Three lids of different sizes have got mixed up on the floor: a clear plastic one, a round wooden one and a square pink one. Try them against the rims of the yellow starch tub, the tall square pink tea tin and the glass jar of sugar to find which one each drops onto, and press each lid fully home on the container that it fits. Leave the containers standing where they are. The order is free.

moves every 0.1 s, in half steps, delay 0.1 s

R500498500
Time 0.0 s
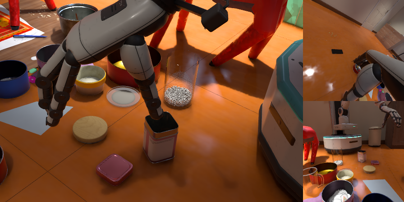C538 R488590357500600500401500488136t521485675i530648677m506649678r482650673l460647646e595460394

hold
Ri501500500m501500500r500485502l500497502
Ri503500500m502500500r501441491l502469509
Ri503500500m503500500r502417458l509424494
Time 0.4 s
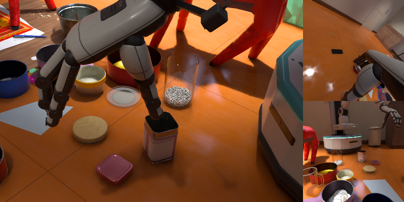C538 R488590357501600500401501488136t521485675i531648677m506649678r482638674l460644648e595460394

Rr503432425l510415454
Rr502471436l506448436
Rr501495468l501487452
R502498501l500502483
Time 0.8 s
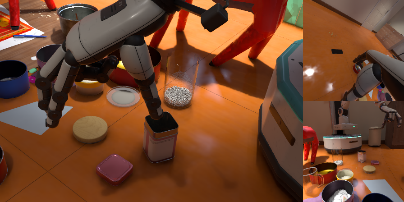C538 R488590357500600500401501488136t521484675i533648677m509649678r485557598l470553598e595460394

Rr501500497l501500495
R499500502l501500497
R495502506499498502500l501500497
R486510511501496503500
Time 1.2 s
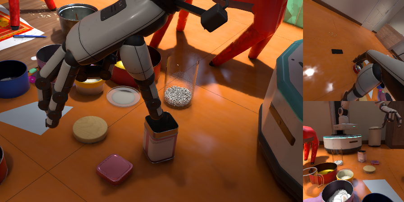C538 R488590357500600500401500488136t521484675i533648677m509649678r486557594l470554587e595460394

R479518516503494504500l500501498
R470526523504490506500
R463534529504486506500
R459542533504484506500
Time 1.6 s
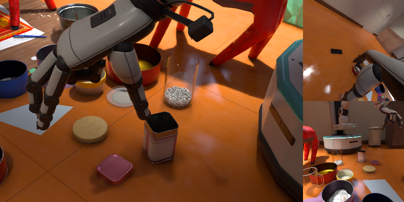C538 R483595362497600503402498481136t521484675i533648677m509649678r486557594l469555585e591463395

R458550539504482509500
R460558545504480509500
R462566548504478506500
R465572552502476505500
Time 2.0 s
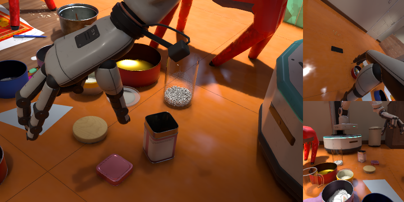C538 R474608370492600506406495467136t521484675i533648677m509649678r486557594l469555585e582472398

R475580555503474504500
R487584554502472501500
R498586553500472500500
R512590553499472497500
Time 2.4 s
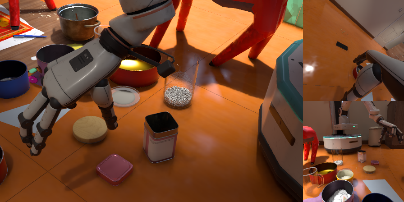C538 R470626381490599506414495448136t521484675i533648677m509649678r486557594l469555585e572485405

R522588549497474496500
R531586549496476494500
R536578545496478494500
R540572540497478492500
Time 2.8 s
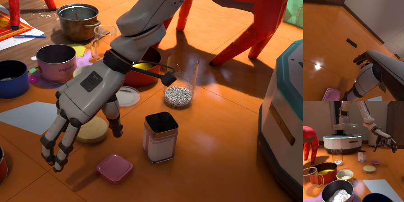C538 R476646391493600503426497433136t521484675i533648677m509649678r486557594l469555585e565499414

R541564534496480494500
R538552530496486494500
R533540523498490495500
R525530517498492495500
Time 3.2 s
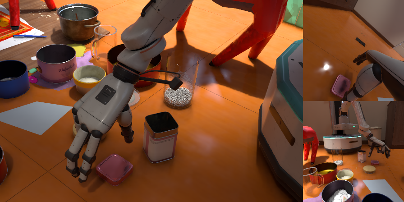C538 R485659399498600501436499423136t521484675i533648677m509649678r486557594l469555585e563510421

R515516510499494497500
R506504505
hold
hold
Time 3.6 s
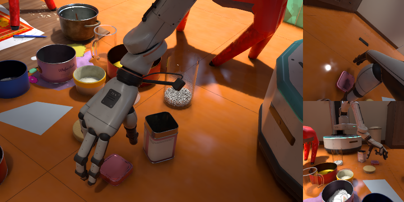C538 R488662400500600500439500421136t521484675i533648677m509649678r486557594l469555585e562513424

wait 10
R504502502t500505501i501492501m500494500
R504506504t500511501i501486501m500489500
R505510507t500512501i500487500m500488500
R505512507t500513500i500489500m500488500
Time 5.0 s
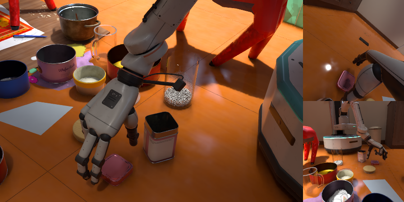C538 R488663401500600500439500421129t522490676i534639678m509643678r486557594l469555585e562513424

R505514507t500511500i500495500m500489500
R505516507t500505500i500495500m500495500
R504518506i500499500m501500500
R503518504t500506500i500497500m500498500r500500499l501500499
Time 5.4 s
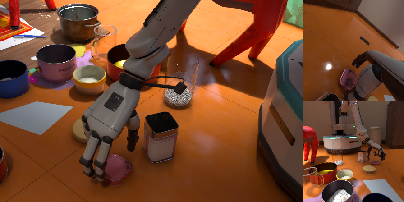C538 R489667402500600500439500421103t522504677i534629678m509629678r486557594l469555585e562516425

R502516501t500502500i500499500r499500500l501500500
R500512500t500503500i500497500
R500512500t500498500i500501500r500500501
R500510500i500501500
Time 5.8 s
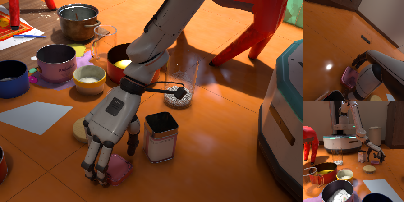C538 R490671403500600500438500421098t522507677i534626678m509628678r486557593l470555585e562519425

R500508500
R500506500
hold
hold
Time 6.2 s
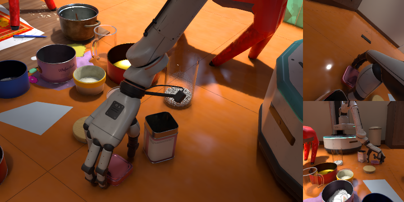C538 R490673403500600500439500421100t522506677i534627678m509628678r486557594l470555585e562522425

hold
Rt500506500i500494500m500494500
Rt500511500i500489500m500489500
Rt500512500i500488500m500488500
Rt500511500i500488500m500488500
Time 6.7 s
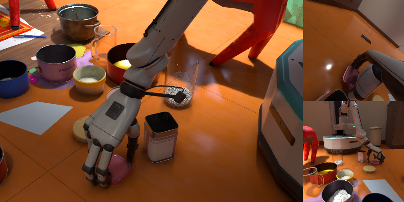C538 R490673403500600500439500421089t522511677i534621678m509622678r486557594l470555585e561522425

Rt500499500i500496500m500495500
Rt500509500i500497500m500497499r500501498l500501498
Rt501522498i499493499m500494498r500500496l501500496
Rt502532496i499489499m500489497r500500496l501500496
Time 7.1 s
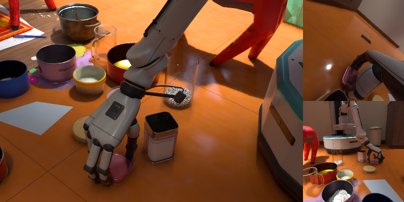C538 R490673403500600500439500421078t522514677i534614678m509614678r486557593l470555584e562522425

Rt502529496i499488499r500500496l501501496
Rt502530495i499484498m500484497r500500496l501501496
Rr500500496
Rr499501496l500501497
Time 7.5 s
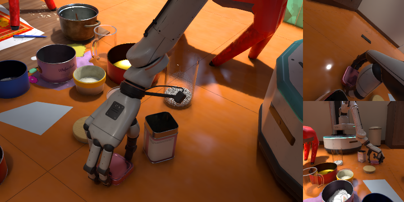C538 R490673403500600500438500421076t522518677i534615678m509615678r486557588l470557579e562522425

Rr499501496l500501497
hold
Rr500501497l500501497
hold
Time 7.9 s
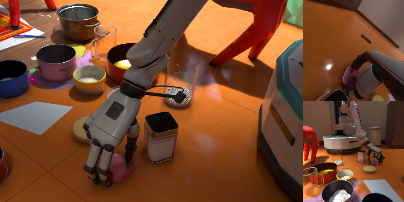C538 R490673403500600500438500421075t522518677i534614678m509615678r486557583l470558575e561522425

hold
Rr499502498l500501499
R500488500
R500468500
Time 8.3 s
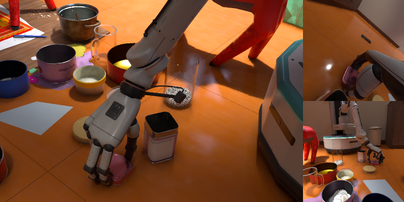C538 R490673403500600500438500421075t522518677i534614678m509615678r486559580l469559573e561522425

R501448503500504500500r500502499
R501434503500508500500
R505424503500514500500
R507412504501518498500
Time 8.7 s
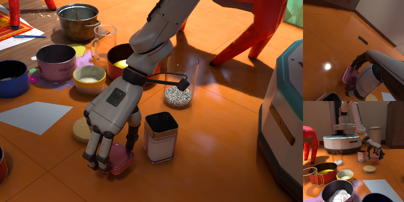C538 R490661403499600500435499424075t522518677i534614678m509615678r486561579l469559572e563512425

R511406505499518497500
R518404509499520497500
R534414521501524498500
R555432534501526498500
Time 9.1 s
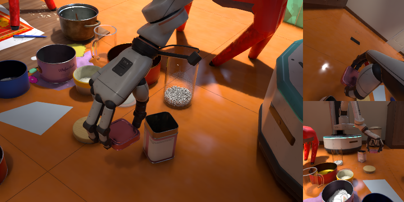C538 R493641405499600500424499435075t522518677i534614678m509615678r486561579l469559572e568492424

R572458545501524498500
R581482552501522498500
R581500552499520497500
R572512547499518497500
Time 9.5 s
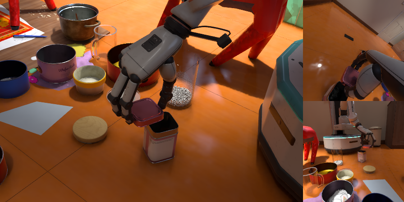C538 R508633415499600500413499450075t522518677i534614678m509615678r486561579l469559572e578477427

R555520537501516498500
R538526523502512496500
R521522511502506496500
hold
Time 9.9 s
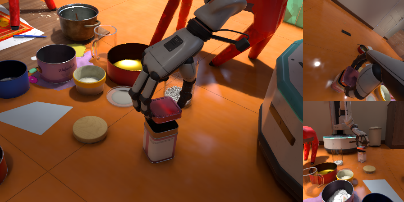C538 R519638422500600499408500460075t522518677i534614678m509615678r486561579l469559572e579475432

hold
hold
hold
hold
hold
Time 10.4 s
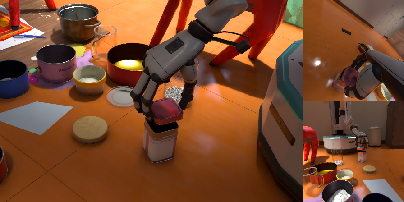C538 R519638422501600500408501460075t522518677i534614678m509615678r486561579l469559572e579476432

R500500500
hold
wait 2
R496508496
R493520492499502502500
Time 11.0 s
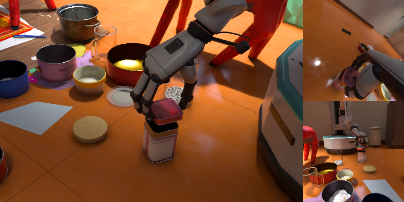C538 R519639422501600500408501460075t522518677i534614678m509615678r486561579l469559572e579476432

R495526493
R498526495
R499522497
R500518500
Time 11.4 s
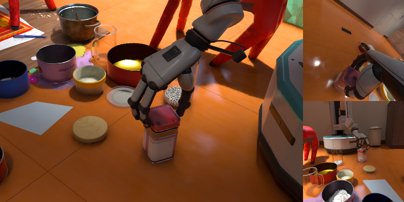C538 R518644421500600500408500461075t522518677i534614678m509615678r486561579l469559572e576481432

R500516500
R500516500
R500516500
R500514500
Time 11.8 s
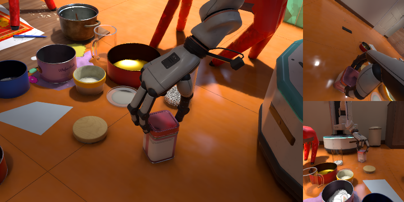C538 R518648421500600500408500461075t522518677i534614678m509615678r486561579l469559572e574485432

R502518501
R502520501
R503520499
hold
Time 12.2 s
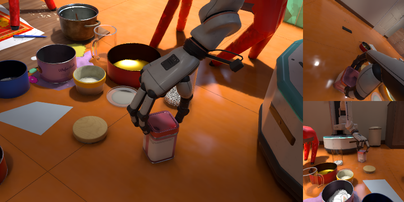C538 R518649421500600500408500461075t522516676i534613677m509613677r486561579l469559572e573485432

hold
R504508500t501524498i499490500m499490499
R504500500t500508500i500496500m500496500
R504500502t500499500i500500499m501500500
Rt500498500i500501500m500501500
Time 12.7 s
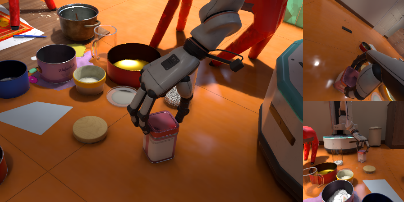C538 R518649420500600500408500461076t522516676i534613678m509614677r486561579l469559572e573485432

R502500501t500498500i500501500m500501500
R502496501t500498500i500502500m500502500
R500478500t500495500i500506500m500505500r500499502l500499502
R497460501t500491500i499513500m500513500l500500504
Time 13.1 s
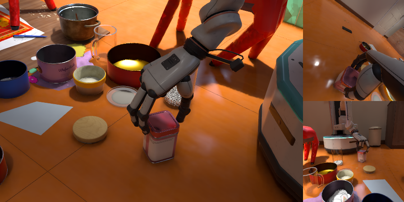C538 R518648421500600500408500461083t522513676i534616677m510617678r486561579l469559572e573485433

R481452506t500487500i499515500m499517500r500497508l500499505
R462458514t500486500i500514500m499516500r500498505l501497508
R437468522501502498500t500491500i500509500m500509500r500496506
R424482527501504498500m500503500r500498505l501499503
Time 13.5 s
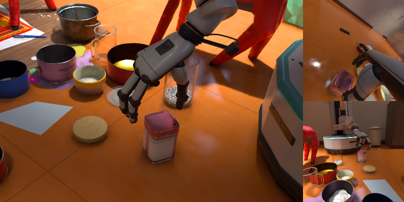C538 R512639423500600500408500461117t522497676i534635678m509636678r486558586l469557580e577479432

R411492530500504500500l501500502
R408498532r500500503l501500502
R407510534499504502500r500501502
R409524535r500501502l501499501
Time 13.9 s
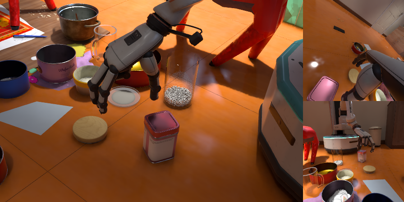C538 R493639429501600500407501463121t522495676i534637678m509637678r486556592l470556583e574484433

R418544530501504503500r500501502
R426556528
R438564521500504504500
R452562516500504504500
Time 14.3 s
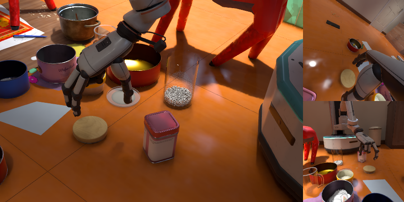C538 R476650436502600500406502465121t522495676i534637678m509637678r486557594l470555584e567501436

R466550510
R476534508
R487516504
hold
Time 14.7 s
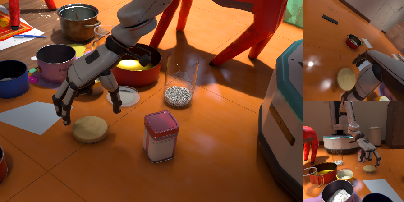C538 R469659438501600500406501467121t522495676i534637678m509637678r486557594l470555584e564516437

R498498499501502503500
hold
R501498498
hold
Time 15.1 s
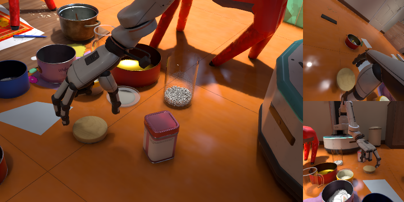C538 R469660438500600500405500468121t522495676i534637678m509637678r486557594l470555584e564517437

hold
hold
R501514498
R503530495
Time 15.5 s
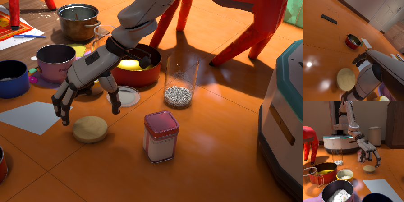C538 R469660438500600500405500468121t522495676i534637678m509637678r486557594l470555584e564517437

R504542493
R500542496
R501536498
R500526500
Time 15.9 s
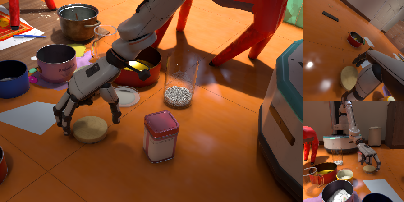C538 R470669437501600500405501467121t522495676i534637678m509637678r486557594l470555584e563524436

R499510502
hold
R499498502
hold
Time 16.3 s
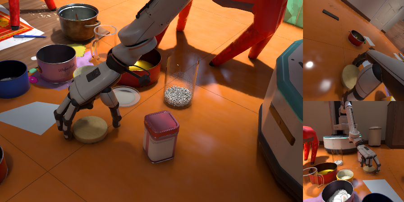C538 R470672437500600500405500468121t522495676i534637678m509637678r486557594l470555584e563528437

hold
Rt500504500i500496500m500497500
Rt500509500i500490500m500491500
Rt499513500i500487500m500488500
Rt499512500i500487500m500488500
Rt500512500i500488500m500488500
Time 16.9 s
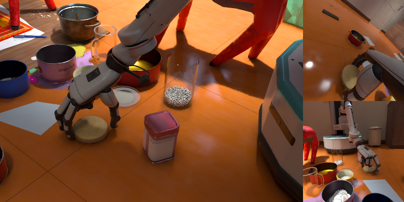C538 R469672437500600500405500468102t522504677i534627678m509629678r486557594l470555584e563528437

Rt501500500i500499500m500500501
Rt501511500i500496500m500497499r500500498l500501499
Rt501524499i499491500m500492498r500500496l500500496
Rt501532498i499486500m500487498r500500496l501501496
